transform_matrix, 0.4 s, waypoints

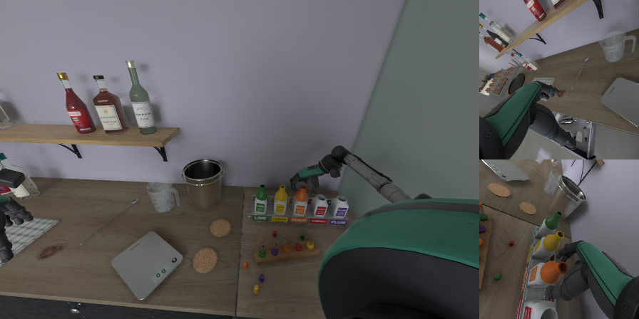R 390 -627 169, -1 0 -100, 88 47 0, 60, tips 15 9 124, 24 84 125, 6 84 125, -10 40 66, -21 39 60. L 572 207 321, 0 0 -100, -100 0 0, 96, tips 15 12 123, 21 -106 124, 4 -106 125, -13 -107 122, -28 -104 102. Base. Head -36 29. Camera 76 -53 655, 71 -51 -49, -58 -81 0
right matrix: -0.466 0.885 -0.006 0.390 0.885 0.466 0.002 -0.627 0.005 -0.005 -1.000 0.169; gripper: 0.060; thumb: 0.015 0.009 0.124; index: 0.024 0.084 0.125; middle: 0.006 0.084 0.125; ring: -0.010 0.040 0.066; little: -0.021 0.039 0.060
left matrix: 0.000 -1.000 -0.003 0.572 -1.000 0.000 0.001 0.207 -0.001 0.003 -1.000 0.321; gripper: 0.096; thumb: 0.015 0.012 0.123; index: 0.021 -0.106 0.124; middle: 0.004 -0.106 0.125; ring: -0.013 -0.107 0.122; little: -0.028 -0.104 0.102
base: 0.000 0.000 0.000
head: -0.623 0.504

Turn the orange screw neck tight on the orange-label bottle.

right matrix: -0.479 0.878 -0.007 0.391 0.878 0.479 0.004 -0.625 0.007 -0.005 -1.000 0.143; gripper: 0.048; thumb: 0.015 0.016 0.124; index: 0.024 0.077 0.125; middle: 0.006 0.078 0.125; ring: -0.010 0.039 0.065
left matrix: 0.001 -1.000 0.000 0.572 -1.000 -0.001 0.000 0.207 0.000 0.000 -1.000 0.321
head: -0.606 0.516
